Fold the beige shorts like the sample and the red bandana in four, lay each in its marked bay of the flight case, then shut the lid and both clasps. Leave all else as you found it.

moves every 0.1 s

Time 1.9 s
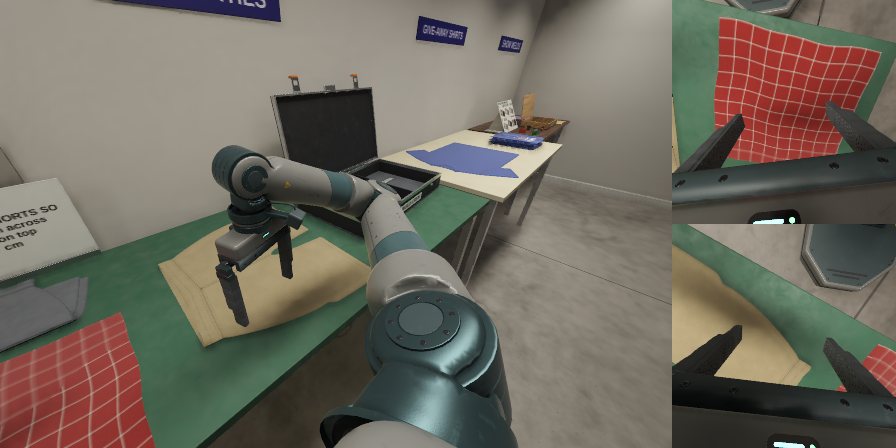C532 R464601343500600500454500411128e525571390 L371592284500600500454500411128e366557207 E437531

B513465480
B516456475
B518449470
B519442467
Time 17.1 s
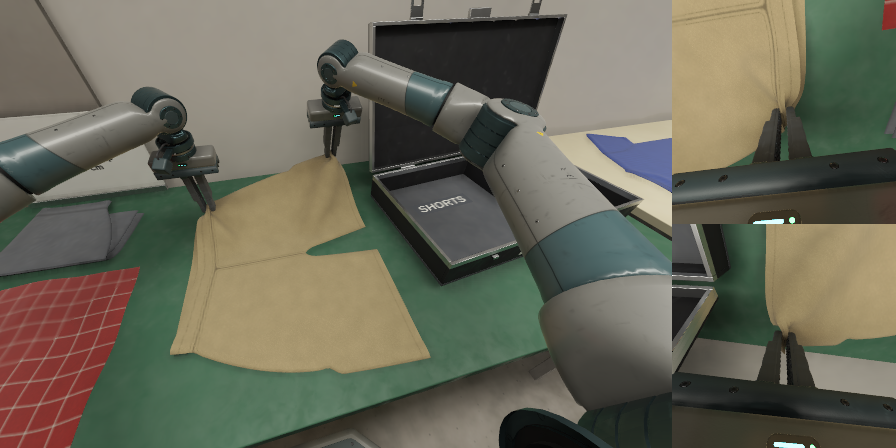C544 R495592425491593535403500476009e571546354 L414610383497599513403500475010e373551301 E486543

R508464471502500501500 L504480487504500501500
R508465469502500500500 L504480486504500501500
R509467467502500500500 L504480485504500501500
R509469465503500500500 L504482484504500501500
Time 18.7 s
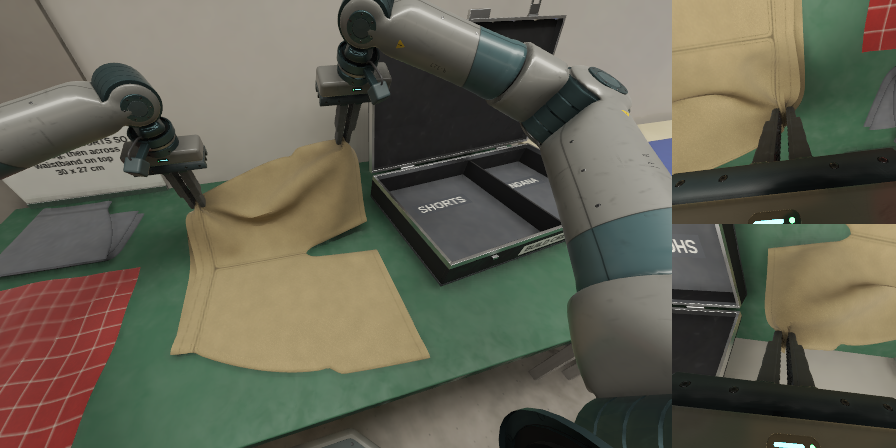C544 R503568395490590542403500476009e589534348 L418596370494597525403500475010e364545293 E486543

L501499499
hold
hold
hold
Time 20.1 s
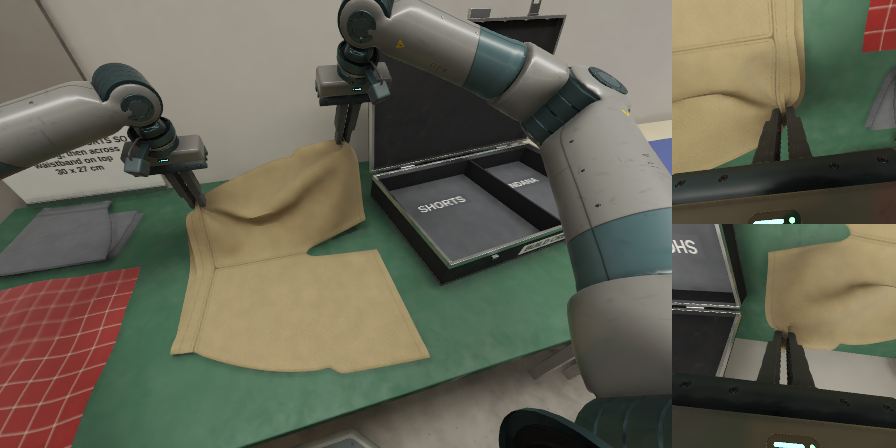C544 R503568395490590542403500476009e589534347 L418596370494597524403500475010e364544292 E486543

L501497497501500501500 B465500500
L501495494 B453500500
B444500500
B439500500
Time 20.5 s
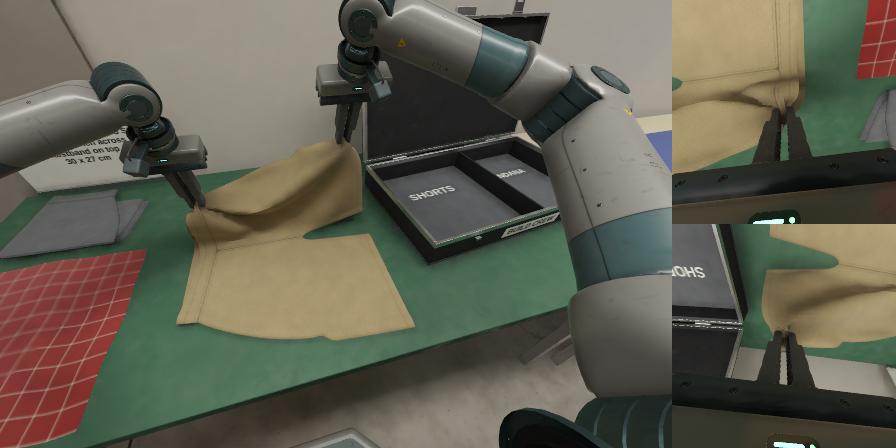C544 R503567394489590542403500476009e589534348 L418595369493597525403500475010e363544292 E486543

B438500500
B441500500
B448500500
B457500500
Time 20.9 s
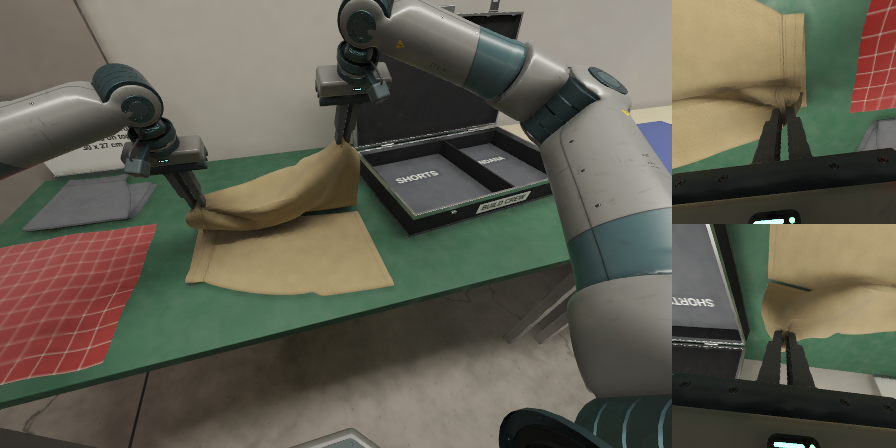C544 R503567395489590542403500476009e588535349 L418596370493596525403500475010e363545293 E486543

B469500500
R499501501500500500500 B484500500
hold
hold
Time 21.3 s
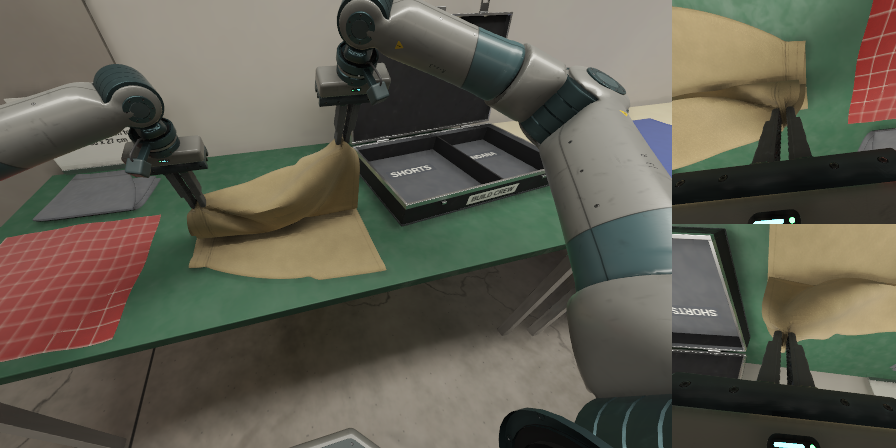C544 R503568396489590543403500476009e588535350 L418596371493596525403500475010e363545294 E486543

hold
L501497497500500500500
R502495495
hold
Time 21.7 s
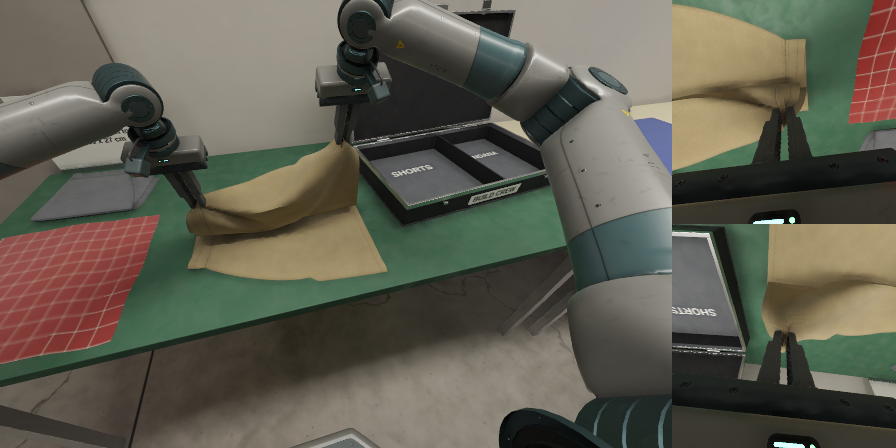C544 R503568395489590543403500476009e589534348 L418596370494597525403500475010e364544293 E486543

hold
hold
L500499499
hold
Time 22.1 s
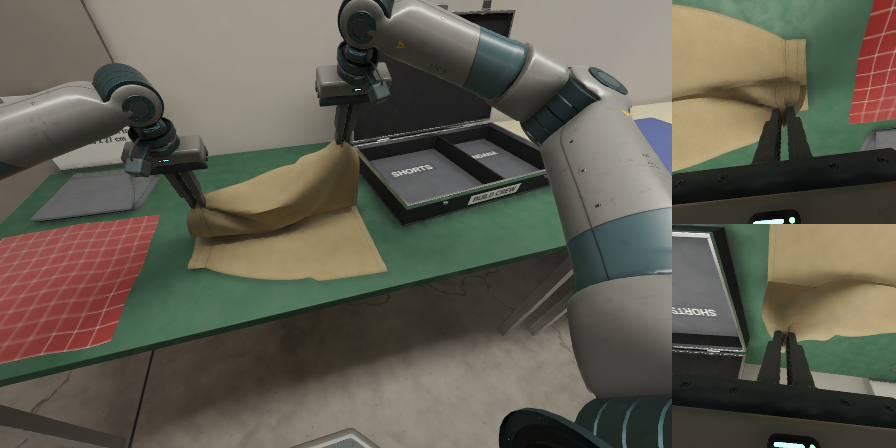C544 R503568395489590542403500476009e589534348 L418596370494597525403500475010e364544293 E486543

hold
hold
hold
hold
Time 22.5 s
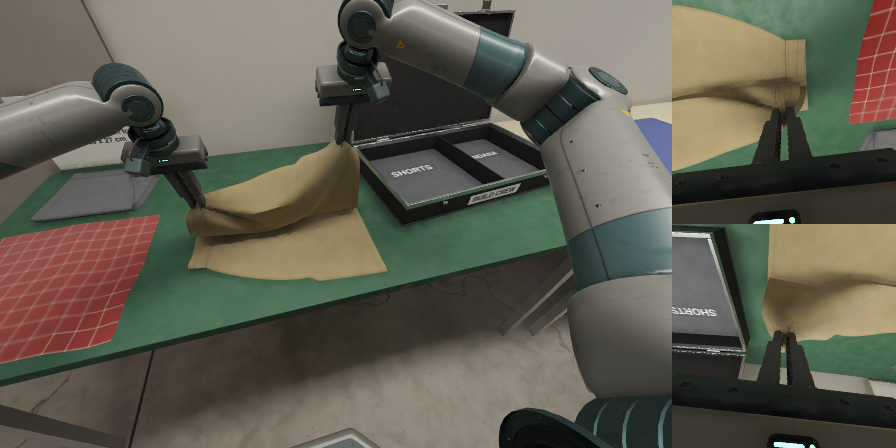C544 R503568395489590542403500476009e589534348 L418596370494597525403500475010e364544293 E486543

hold
hold
hold
hold
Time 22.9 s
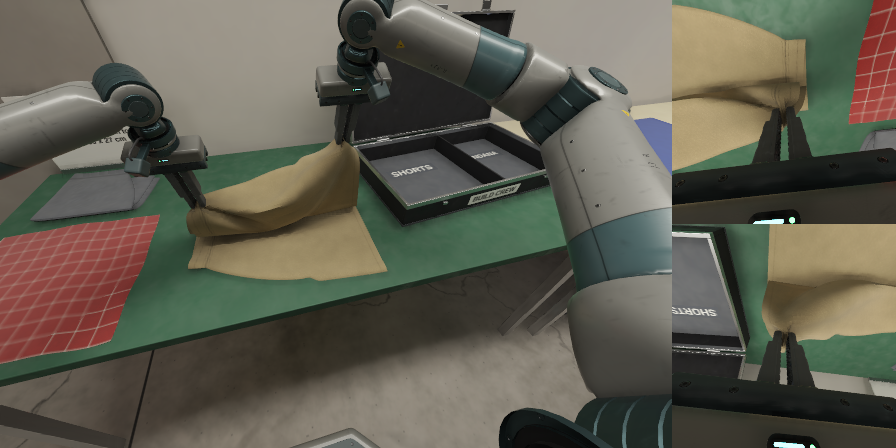C544 R503568395489590542403500476009e589534348 L418596370494597525403500475010e364544293 E486543

hold
hold
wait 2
R500499499
R500499500 L500499501 B498500500
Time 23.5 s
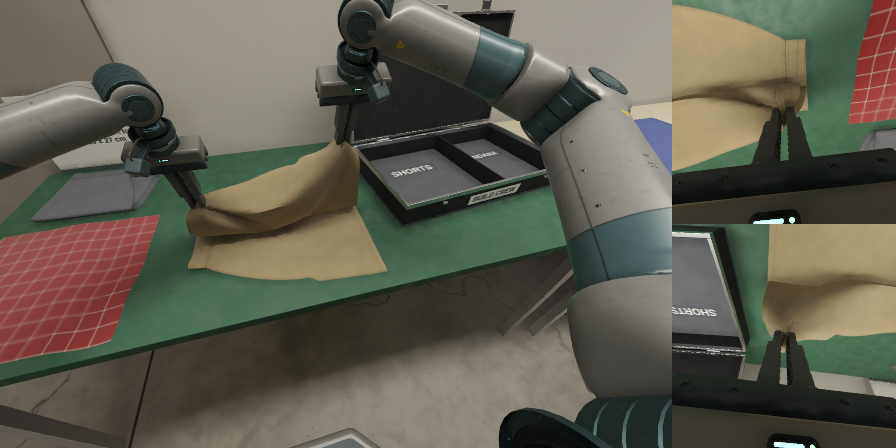C544 R503568395489590542403500476009e589534348 L418596370494597525403500475010e364544293 E486543

R499499502 L499499503 B497500500
R499498504 L499499504 B495500500
R498498507 L498498506 B493500500
R498499509 L498499509 B491500500
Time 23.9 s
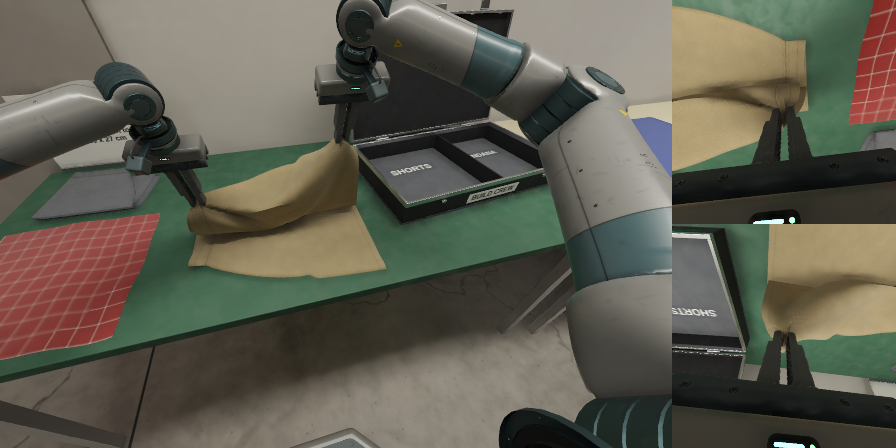C544 R502568397489590542403500476009e588534349 L417596372494597525403500475010e364544293 E486543

R498499511 L497498511 B489500500
R497499513 L497499514 B488500500
R497499515 L496499515 B487500500
R496498517 L496499517 B486500500
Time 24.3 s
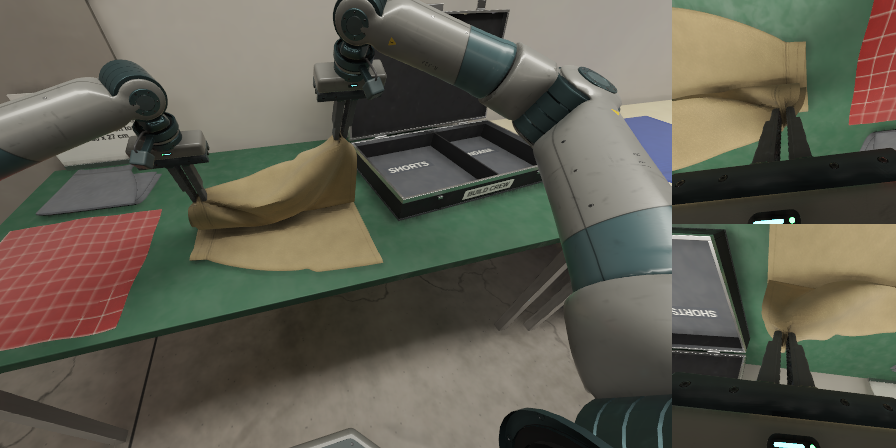C544 R502568401489590542403500476009e586535350 L416596376494597525403500475010e366545296 E486543

R495499518 L495499518 B485500500
R495498518 L495498519 B484500500
R495498519 L495498519 B483500500
R495498520 L495498520 B483500500
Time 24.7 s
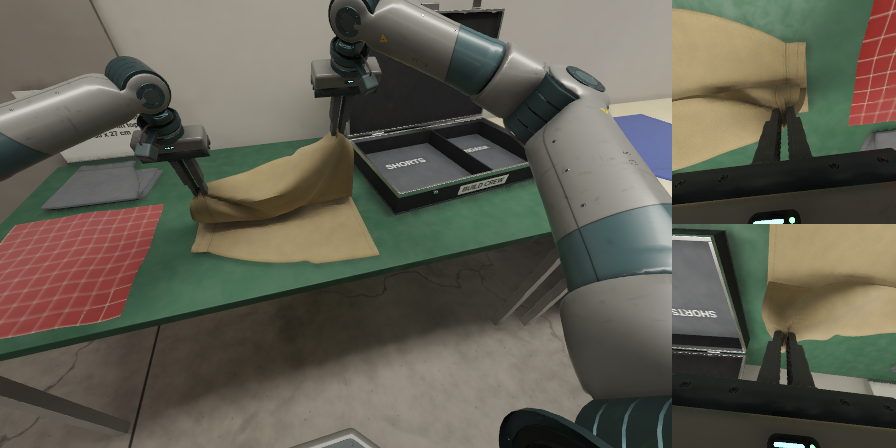C544 R500568408489590542403500476009e582535351 L415596383494597524403500476010e369545298 E486543

R495498520 L495498520 B483500500
R495499521 L495499520 B484500500
R495499520 L495500520 B484500499
R495499519 L495499519 B484500499
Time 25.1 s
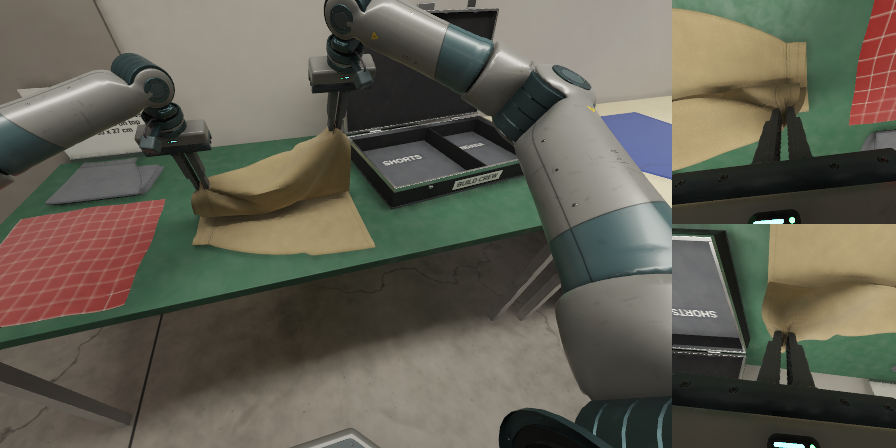C544 R498568414490590542403500476009e578534352 L413596389494597524403500475010e372545301 E486543

R495499518 L495499518 B485500500
R496498517 L496498517 B486500500
R496498516 L495499516 B487500500
R496499514 L496499515e512496508 B489501500
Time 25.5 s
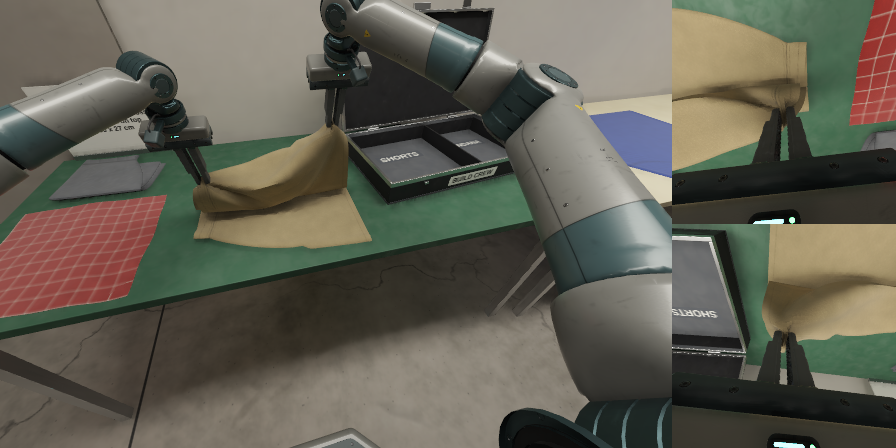C544 R497568420489590542403500476009e574534352 L412596395494597524403500475010e376545304 E486543

R497498512 L497498512e512497509 B491500500
R497499510 L497498511 B492500500
R498499508 L498499508 B493500500
R499498506 L499498506 B495500500
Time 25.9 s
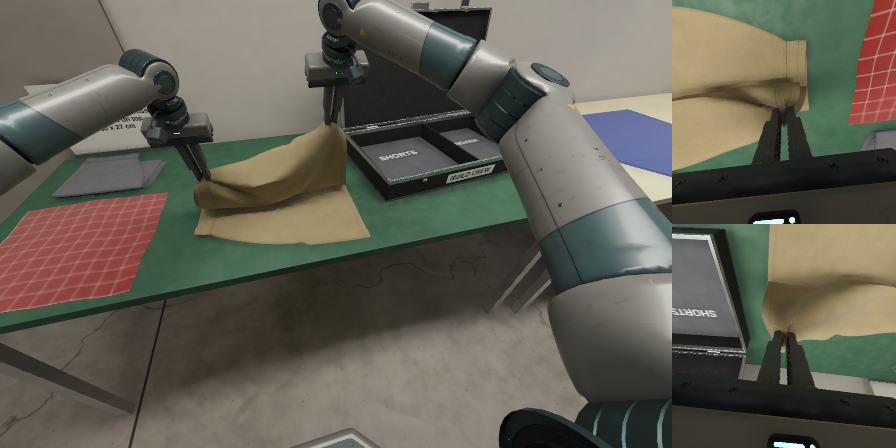C544 R496568424489590542403500476009e571534352 L411596399494597525403500475010e379544306 E486543

hold
hold
hold
hold
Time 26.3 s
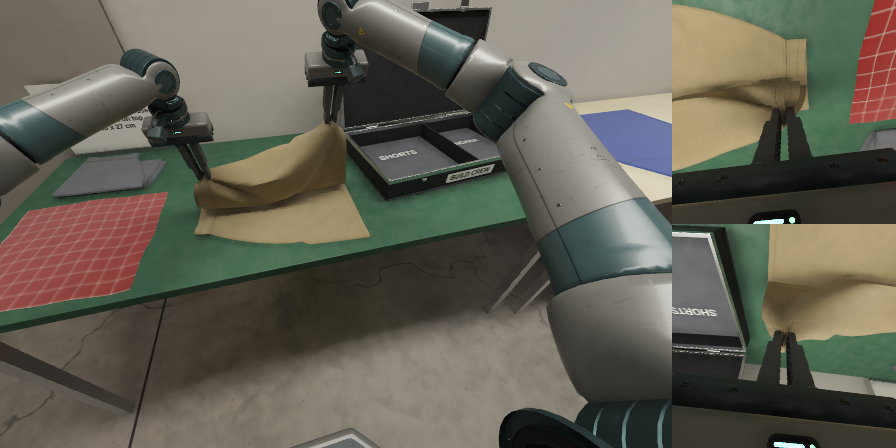C544 R496568425489590542403500476009e571534352 L410596400494597525403500475010e380544306 E486543

hold
hold
hold
R501500497 L500500498501500500500
R501501495501500500500
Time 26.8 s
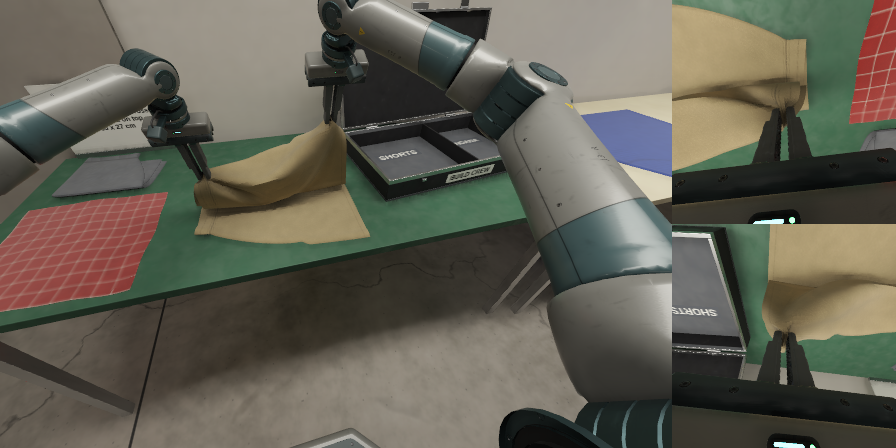C544 R496568425489590542403500476009e571534352 L410596399494597525403500475010e379544306 E486543

R503503491 L500502496503500501500
R504504487502500501500 L501502494505500502500
R506507481503500501500 L501504492508500502500
R507510476504500501500 L501506490510500502500
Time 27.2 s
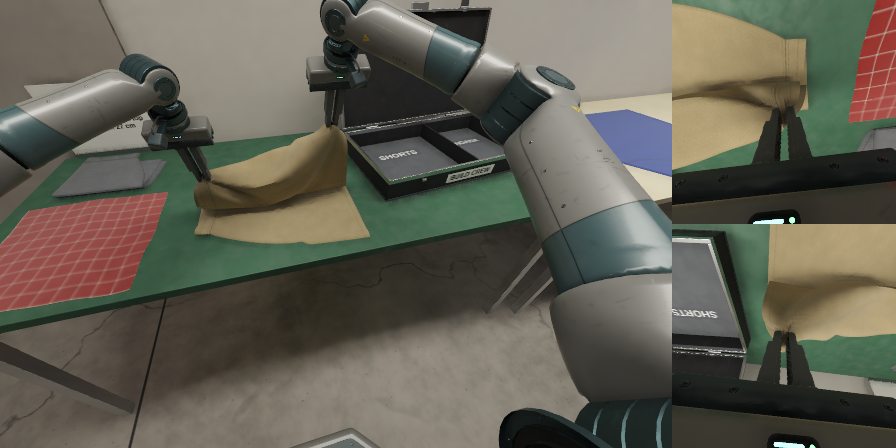C544 R497569421489589544403500476009e575535351 L411597398492595530403500475010e376545303 E486543

R509513472505500501500 L500508489512500503500
R509516470506500502500 L501509488513500503500
R510518469506500502500 L501509488514500503500
R510519468506500502500 L501509488514500503500
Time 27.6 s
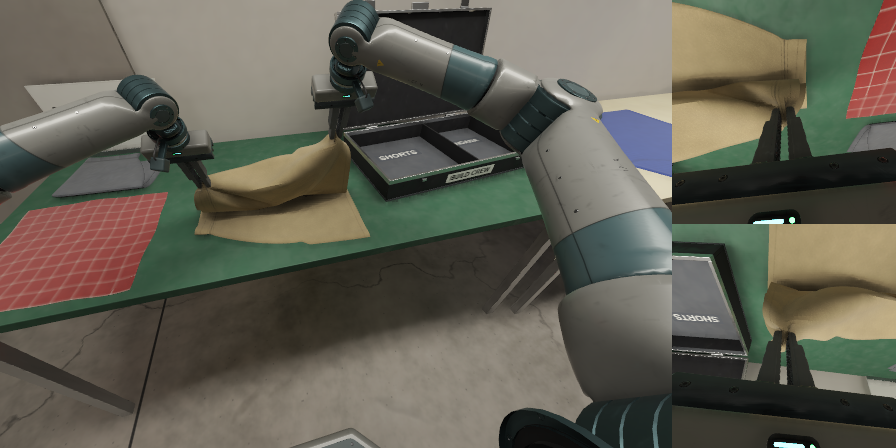C544 R499573414488586550403500476009e585539350 L410600396489591541403500475010e369549298 E486543

R510520468506499502500 L501510488514500504500
R510521469506499502500 L501510489514500504500
R509522471506500502500 L501510489514500504500
R509524471506500501500 L501509490514500503500
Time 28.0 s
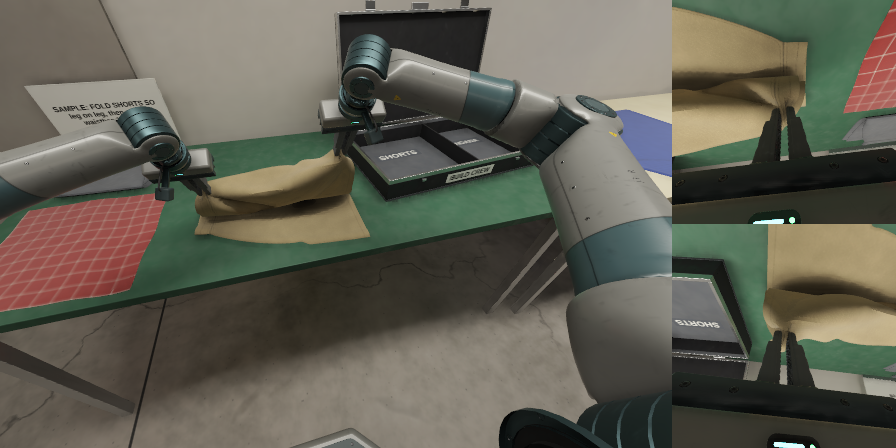C544 R502581404485581556403500475009e593544348 L411603392485582556403500475010e363553292 E486543

R509525472506500501500 L501510490514500503500e488516486
R509526473506500501500 L501510490513500503500e489516487
R508528474506500502500 L501510490513500503500e491517488
R508529475506500502500 L501510491513500504500e492520489
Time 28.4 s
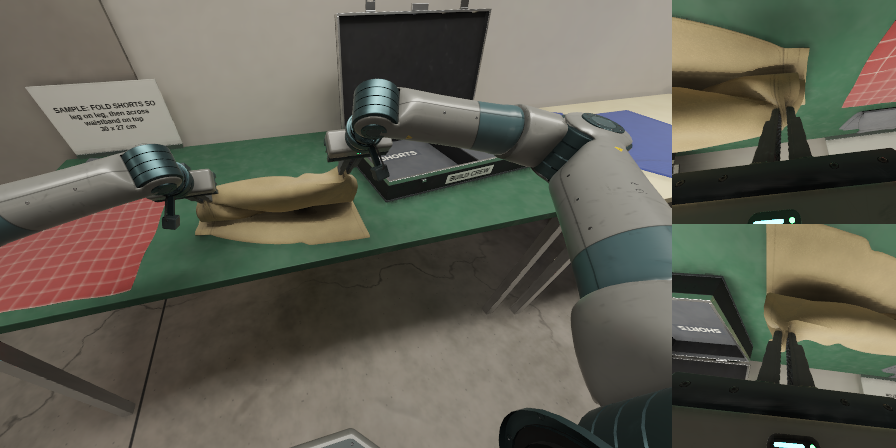C544 R505589396485578561403500475009e599550346 L411607390483573566403500475010e359559288 E486543

R507529476506500502500 L501510492513500504500e492520489
R507529477506500501500 L501511492514500504500e494522490
R507530478506500501500 L500511492514500503500
R507530480506500501500 L500510492514500503500
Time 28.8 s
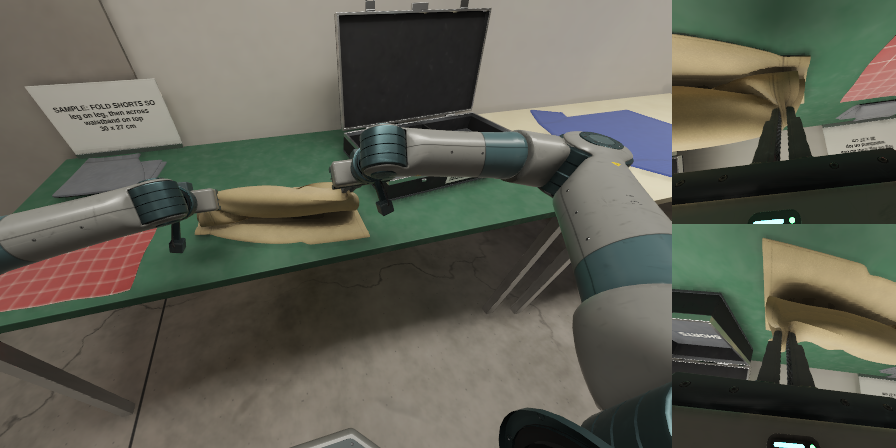C544 R507599388483572567403500475009e603557344 L411611387480561577403500475010e356565284 E486543

R507531481505500501500 L500511493514500503500
R506531482505500501500 L501512493514500504500
R505530484505500501500 L500511494513500504500
R505528486505500501500 L500509494512500503500
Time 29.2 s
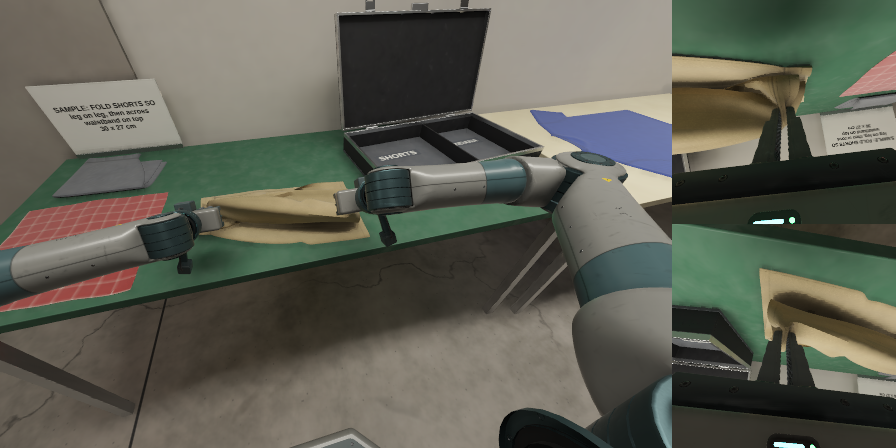C544 R509608383482569571403500475009e605565343 L411614385479550584403500475010e355573281 E486543

R504524489504500501500 L500507495510500503500
R504519491503500501500 L500506495508500502500
R503514494 L500504497506500502500
R502509496 L499503498504499501500
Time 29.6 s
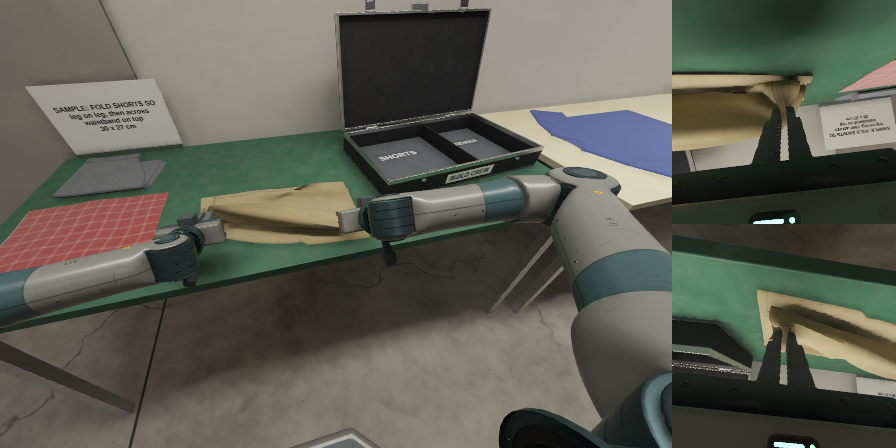C544 R510616380481565574403500475009e607571341 L411617384478539589403500476010e355579279 E486543

R501505497501500500500
hold
hold
hold
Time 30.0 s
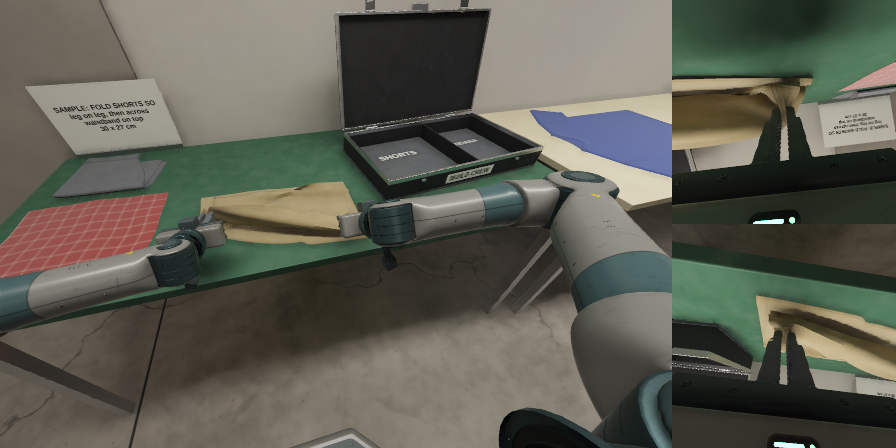C544 R510618380481564574403500475009e607572341 L411618384477538590403500475010e355580279 E486543

hold
R500496501 L499497500501500500500
R499492503501500500500 L499496502502500500500e500497502
R498485508502500500500 L498492505503500501500
R497478513504500501500 L498488508505500501500
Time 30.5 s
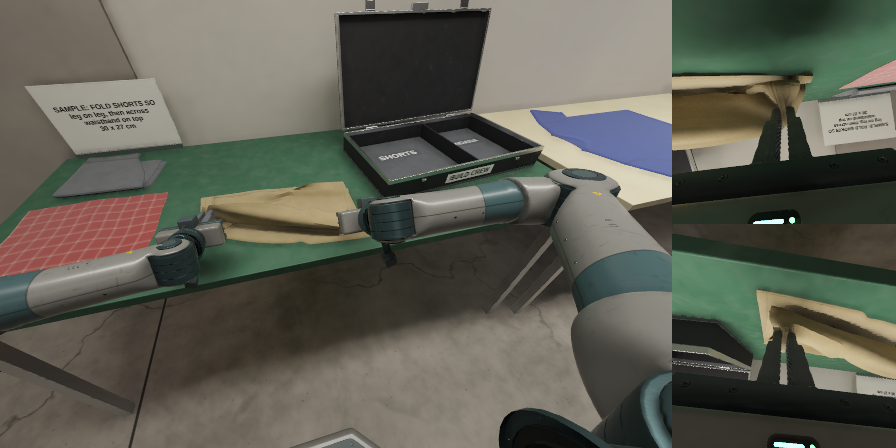C544 R510615381481563575403500475009e607571341 L411616385477536591403500476010e355579279 E486543

R495470520505501501500 L498484511507500502500
R493464524506500501500 L497481514508499502500
R492460528507500502500 L497479516509499502500
R491459530507500502500 L496479517510500502500
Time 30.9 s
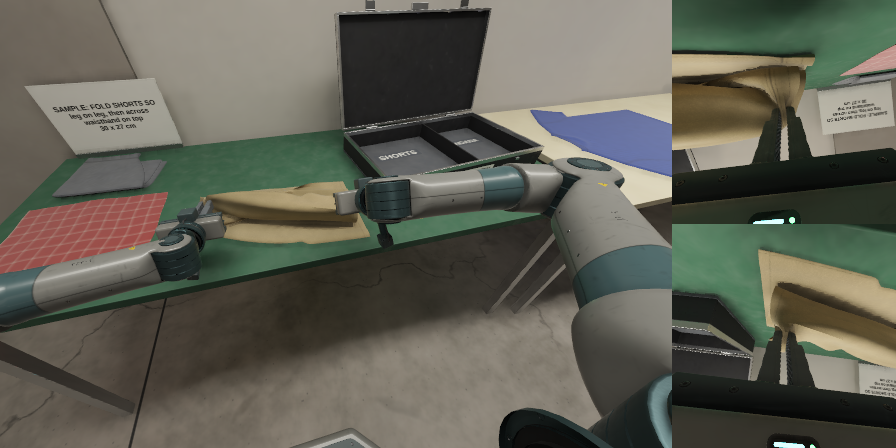C544 R507604389480558579403500475009e606566342 L410611390476527593403500475010e356579280 E486543

R492458532508500502500 L496478518511500503500
R491459532508500502500 L496478518511500503500e504501505
R491459533508500502500 L495478519511500503500e506501507
R490460534508500502500 L496478519511500503500e506501507
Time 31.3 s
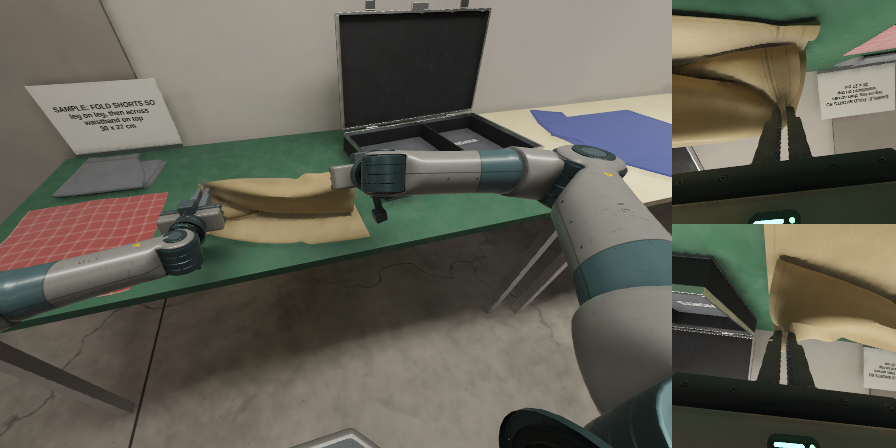C544 R505593398479552583403500475009e604562344 L409605395476517595403500475010e357580281 E486543

R490460535508500502500 L495479520512500503500e506505506
R490461535509500502500 L495478520513500503500e507505507
R490462536509500503500 L494479521513500503500
R490462537509500503500 L494479521513500503500
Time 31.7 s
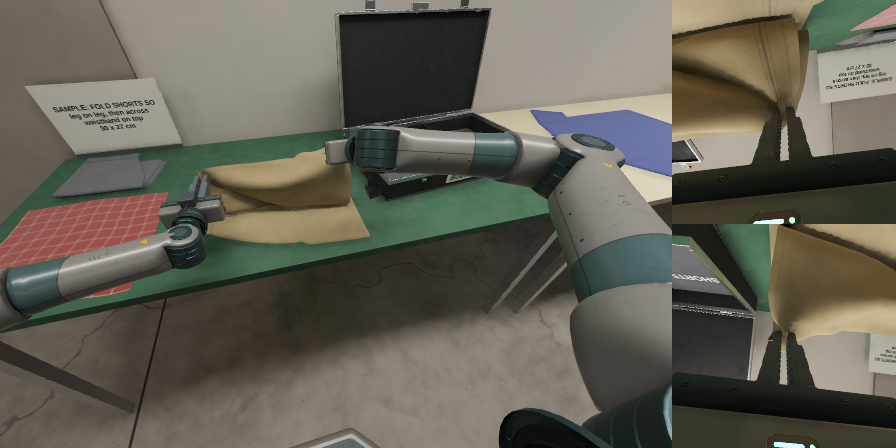C544 R502581410478545587403500475009e601557345 L407599402475504597403500475010e359581283 E486543

R489464537509500503500 L494479521513500504500
R489465537509500502500 L495480521513500504500
R491469533508500502500 L495482519512500503500
R492474528507500502500 L496485516510500502500
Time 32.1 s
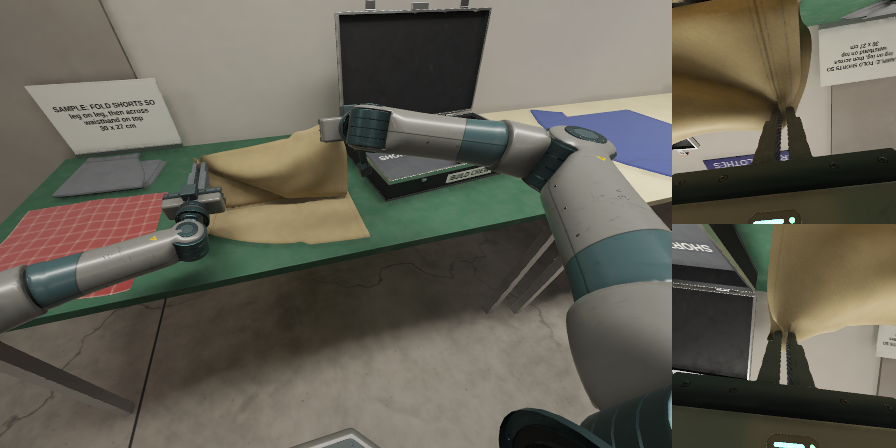C544 R498570423477535591403500475009e597555347 L405592409476488596403500475010e362583285 E486543

R494481520505500501500 L497488512507500502500
R496486514504500501500 L498491508505500501500e505499506
L499494504503500501500e504499505
R499495503
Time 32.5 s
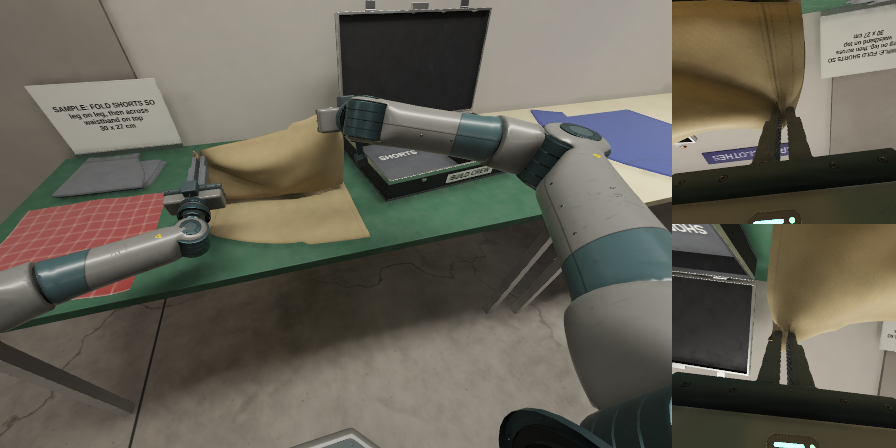C544 R497566428476532592403500475009e595554348 L404590412476483596403500476010e364584287 E486543

hold
R500498499501500500500
hold
hold
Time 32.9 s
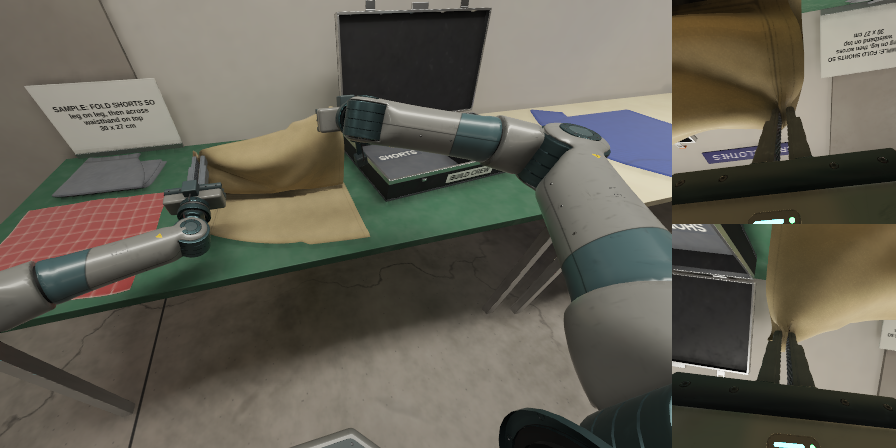C544 R496566428476531592403500475009e595554348 L404590412476483595403500475010e364584287 E486543

hold
hold
hold
hold
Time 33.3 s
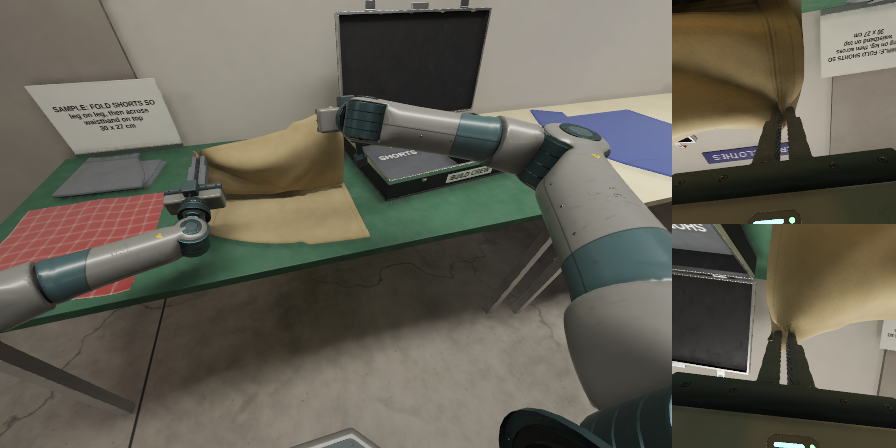C544 R496566428476531592403500475009e595554348 L404590412476483595403500475010e364584287 E486543

hold
hold
hold
hold
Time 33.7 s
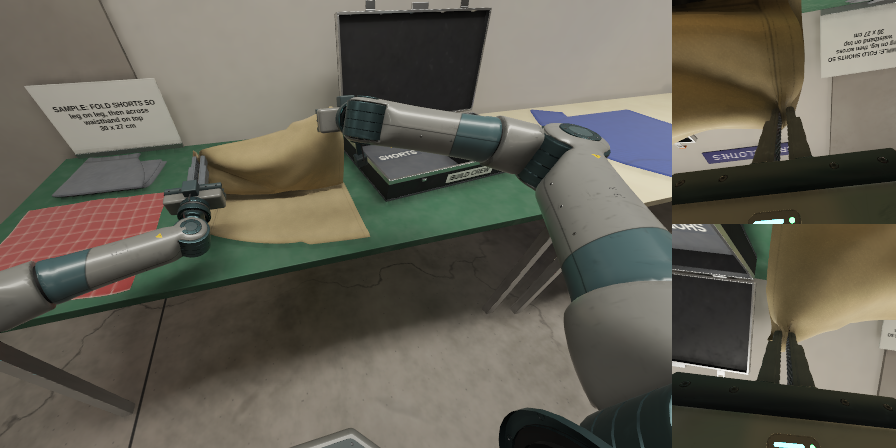C544 R496566428476531592403500475009e595554348 L404590412476483595403500475010e364584287 E486543

hold
hold
hold
hold
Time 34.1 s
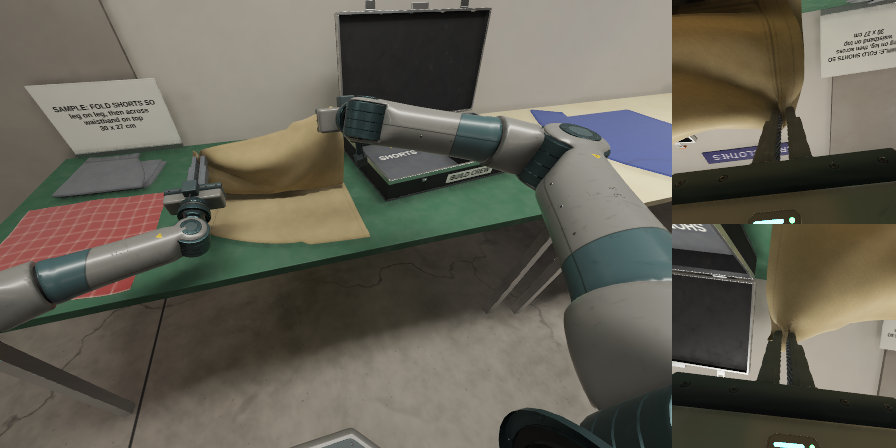C544 R496566428476531592403500475009e595554348 L404590412476483595403500475010e364584287 E486543

hold
hold
hold
hold
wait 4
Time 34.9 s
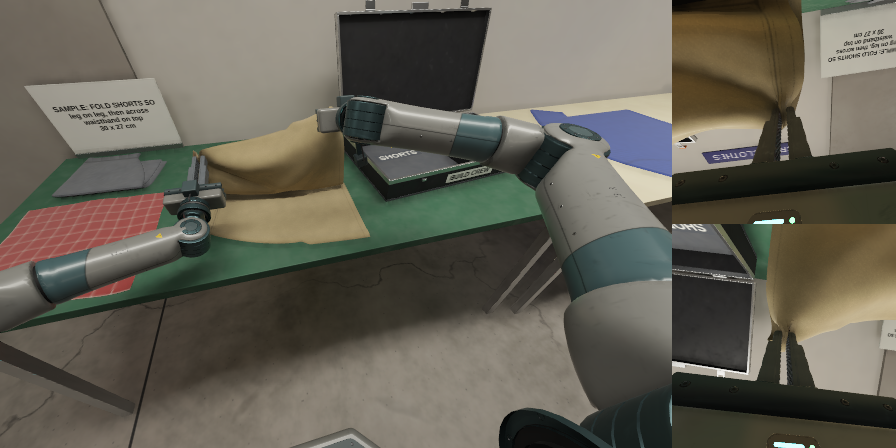C544 R496566428476531592403500475009e595554348 L404590412476483595403500475010e364584287 E486543

hold
R501498501 L499499499
R502498502 L497498500
R503498505 L495498501
R504497506 L494497502
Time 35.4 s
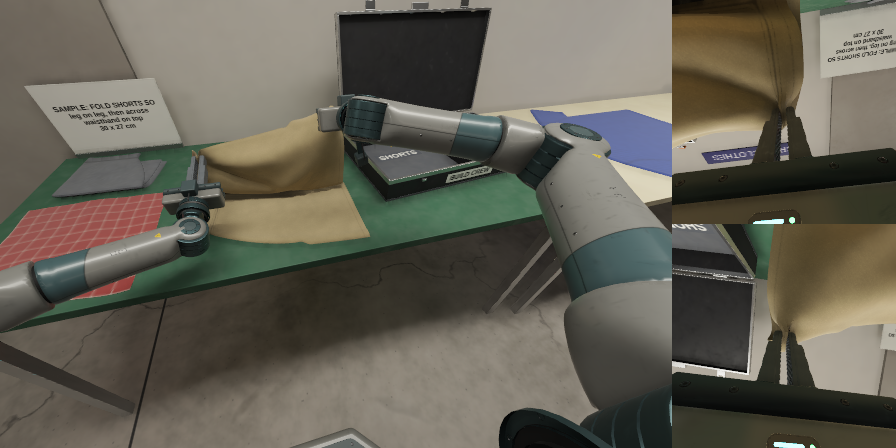C544 R497566429476531592403500475009e595554348 L403590413476483595403500475010e364584287 E486543

R504497507 L493497502
R505497507 L493497502
R504497506 L494497501
R504497505 L495497501
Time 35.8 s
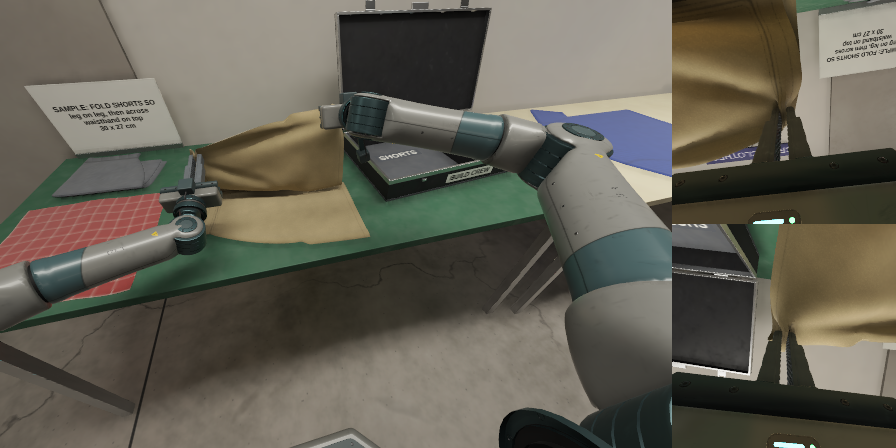C544 R498565432476531592403500475009e596554347 L402589414476483596403500476010e363583286 E486543

hold
R502498501
hold
hold
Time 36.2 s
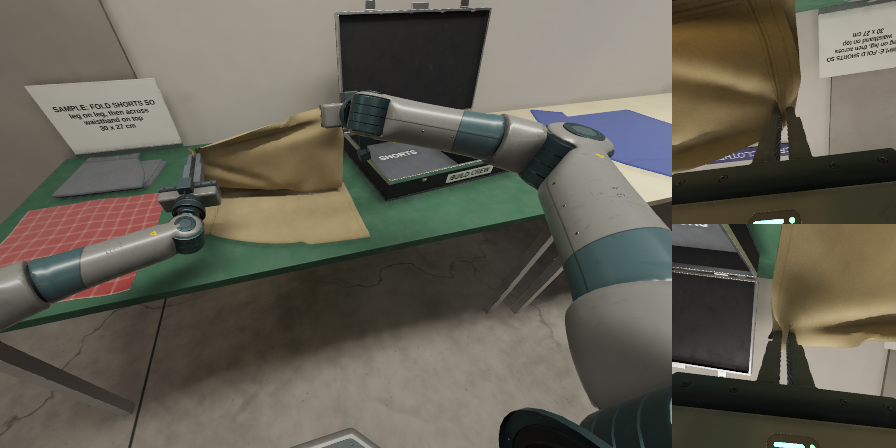C544 R498565432476531592403500475009e596554347 L401589414476483596403500476010e363583286 E486543

L499499499
hold
hold
hold
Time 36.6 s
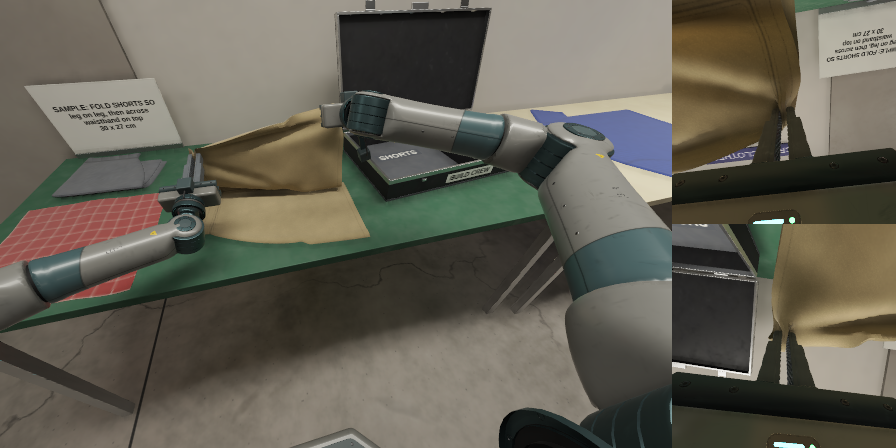C544 R498565432476531592403500475009e596554347 L401589414476482596403500476010e363583286 E486543

hold
hold
hold
hold
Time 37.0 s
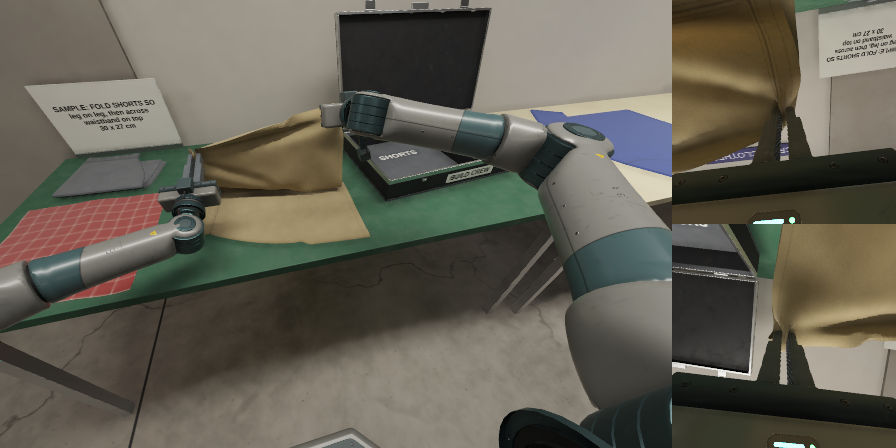C544 R498565432476531592403500475009e596554347 L401589414476482596403500476010e363583286 E486543

hold
hold
hold
R501500500
R500501502 L499500499
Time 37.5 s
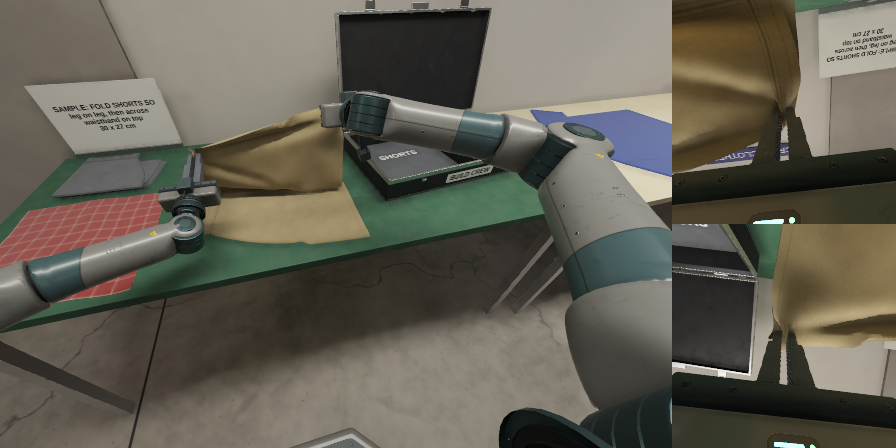C544 R498565432476531592403500475009e596554347 L401589414476482596403500476010e363583286 E486543

R499503505499501500500 L499502499
R498505507 L499505499499499499500
R498508509498500499500 L500507499
R498512509498500499500 L500509498498499499500
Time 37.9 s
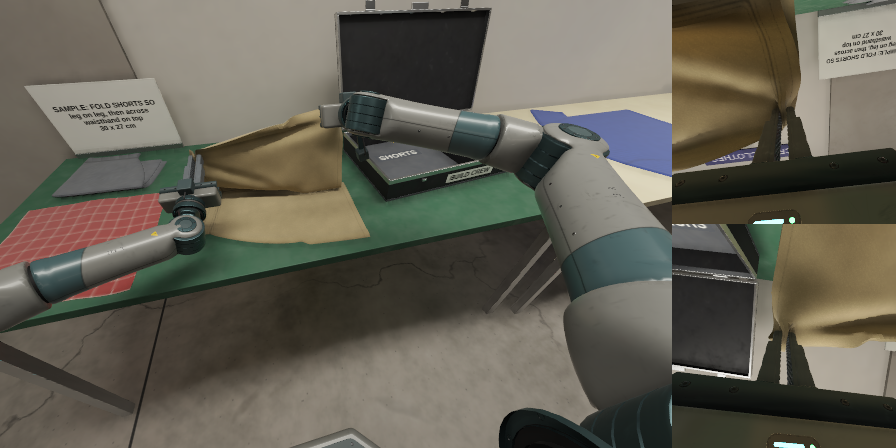C544 R498567435477532592403500475009e595554348 L401590414476483596403500476010e363584286 E486543

R498515507497500499500 L500510498498500500500
R499518505497500499500 L500511498497500500500e501501501
R500521498496500499500 L500512497496500499500e500498501
R503523491495500499500 L501513495494500498500
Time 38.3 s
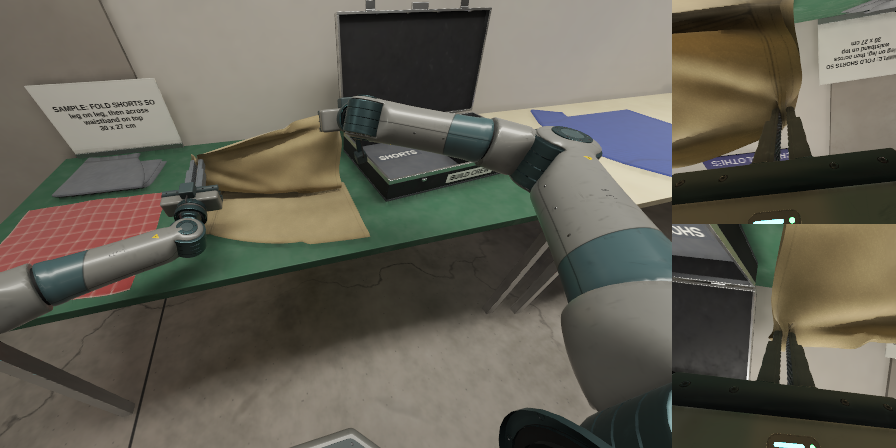C544 R497572437477535591403500475009e593556348 L401594414476486596403500476010e363584286 E486543

R506524481494500499500 L502513491493500498500
R508525472494500498500 L503513488492500498500
R509526464494500498500 L503513485492499498500
R510527458494501498500e512505495 L504513483492499498500
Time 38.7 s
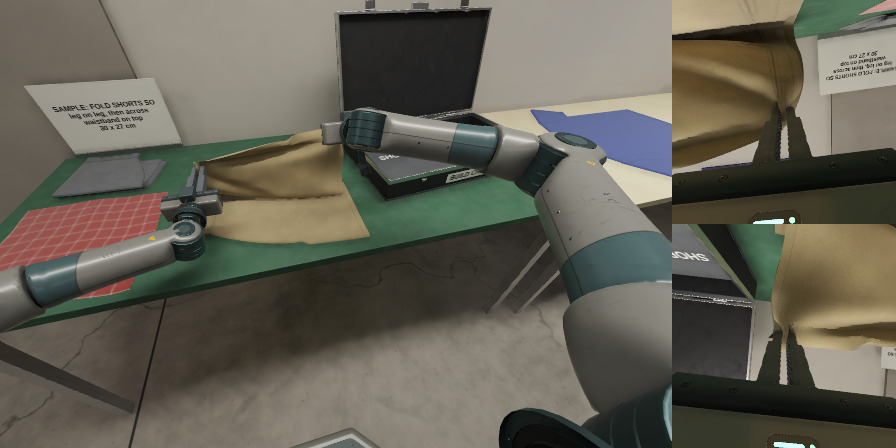C544 R499579431477541588403500475009e596558347 L401598412476493597403500476010e361583285 E486543

R512528455494501498500 L505513481492500498500
R512528454494500498500 L505513481492500498500
R512529456494500498500 L504513481492500498500
R511529458494500498500 L504513482492500498500
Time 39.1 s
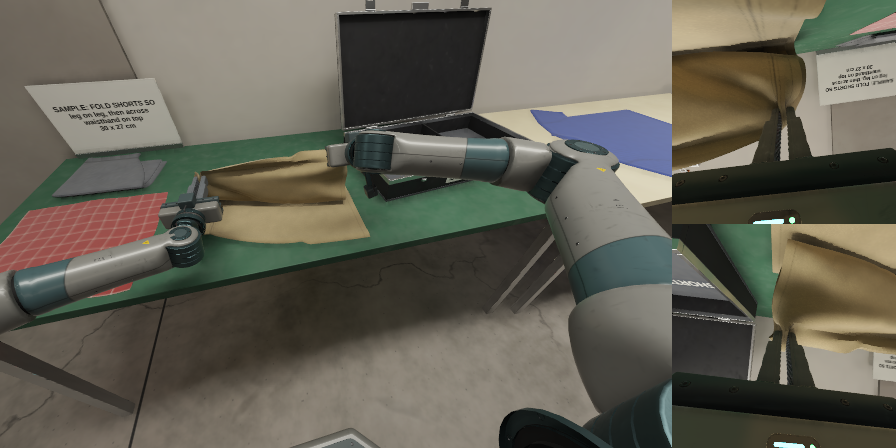C544 R503589416478547585403500475009e601560345 L403603405476503597403500476010e359583282 E486543

R510530461493500498500 L504514483491499497500e496495497
R510530462493501498500 L504515483490499497500e496494498
R510530463493501498500 L504514483490499497500e497493499
R509531463493501498500 L504514483490499497500
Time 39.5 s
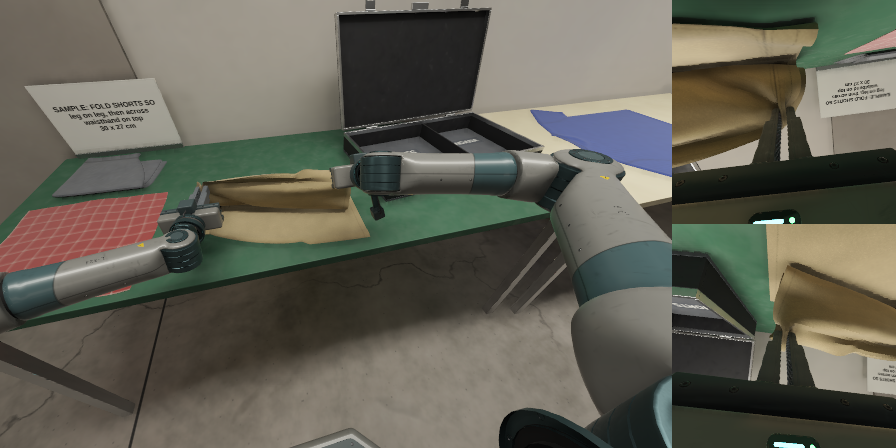C544 R505598405479553582403500475009e604564343 L405608401476513596403500476010e358581281 E486543

R508531464493500498500 L505514484490500497500
R508530465493500498500 L505515484490499497500
R508529467494500498500 L505514485490499498500
R507526470494501498500 L504512486491499498500
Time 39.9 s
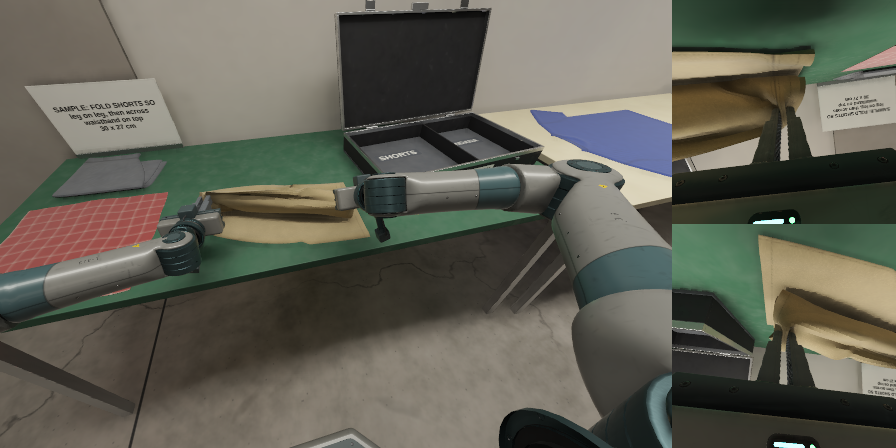C544 R508609393479559578403499475009e606568342 L407613395476525594403500476010e357580280 E486543

R506523474495501498500 L504510488492499498500
R504519479 L502508490494499498500
R503514485497500498500 L501506493496499499500
R503509489 L500503495497499499500
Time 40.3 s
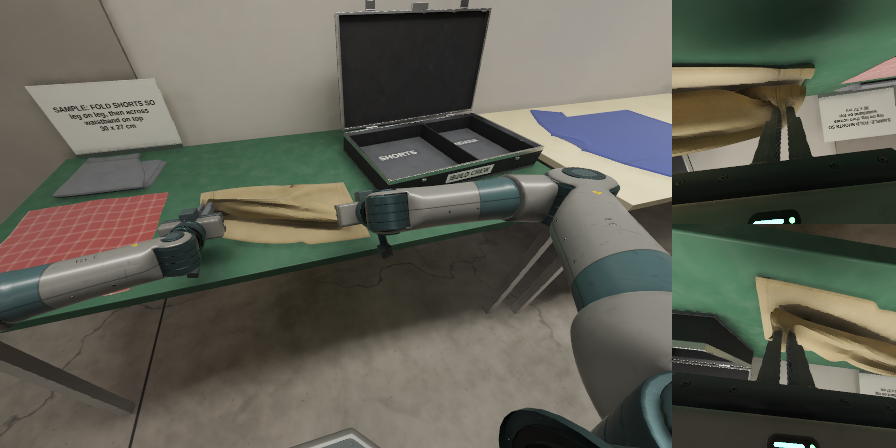C544 R509616386480563575403500475009e606571341 L408616392477533592403500476010e356579280 E486543

hold
hold
hold
hold
hold
